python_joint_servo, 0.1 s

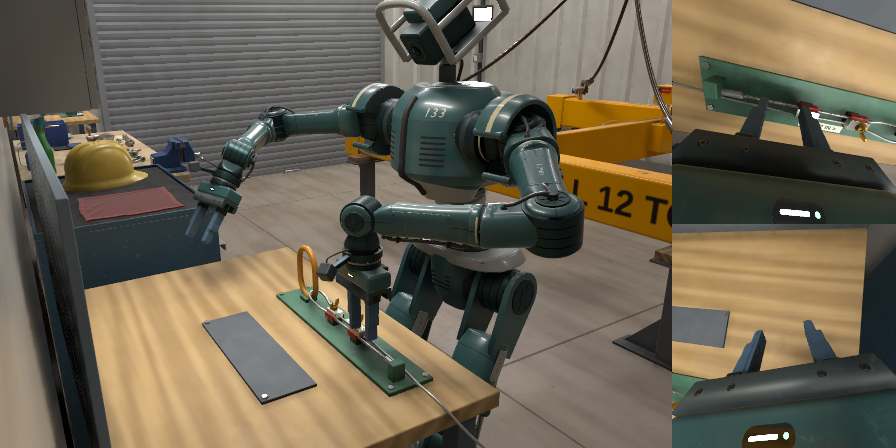R joints 79 65 -87 113 -123 56 44, 535 -267 135, 60 13 -79, 22 -98 0, 54. L joints 71 49 -82 110 -104 87 55, 420 200 60, 0 0 -100, -9 -100 0, 44. Torso joints 429. Base. Camera 981 945 558, -54 -79 -31, -82 57 -2
right.servo_j([1.373, 1.139, -1.517, 1.970, -2.139, 0.975, 0.769])
right.gripper.move(0.054)
left.servo_j([1.236, 0.861, -1.439, 1.925, -1.817, 1.527, 0.966])
left.gripper.move(0.044)
torso.move(0.429)
base.move(0.000, 0.000, 0.000)

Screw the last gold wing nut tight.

right.servo_j([1.371, 1.140, -1.518, 1.971, -2.142, 0.973, 0.771])
left.servo_j([1.232, 0.787, -1.441, 1.927, -1.838, 1.545, 1.040])
torso.move(0.430)
